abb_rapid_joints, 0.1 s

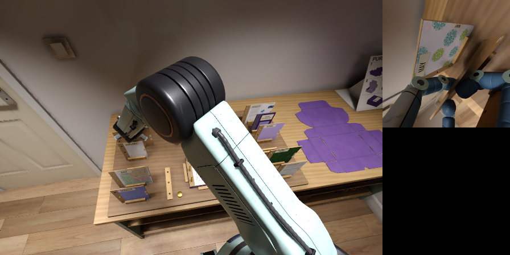R joints -39 46 95 -97 15 -45, 567 389 129, 60 20 -78, -80 15 -58, 20, tips 0 12 133, 16 13 107, -16 13 107. Torso joints 319. Base. Head -9 52. Camera 44 198 765, 61 -9 -78, -15 -99 0
MoveAbsJ [-38.5,46.2,94.6,-97.5,14.6,-44.9], vmax, fine, tool0;
g_MoveTo 19.7;
Set_thumb [0.0,11.9,132.8];
Set_index [16.4,13.1,107.4];
Set_middle [-15.9,13.2,107.1];
Set_torso [319.1];
Set_base [0.0,0.0,0.0];
Set_head [-8.5,51.6];

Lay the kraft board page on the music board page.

MoveAbsJ [-40.5,45.6,98.3,-116.9,23.3,-24.1], vmax, fine, tool0;
g_MoveTo 29.3;
Set_thumb [0.0,30.1,111.4];
Set_index [16.6,9.0,108.0];
Set_middle [-16.1,9.2,107.7];
Set_base [0.1,0.0,0.0];
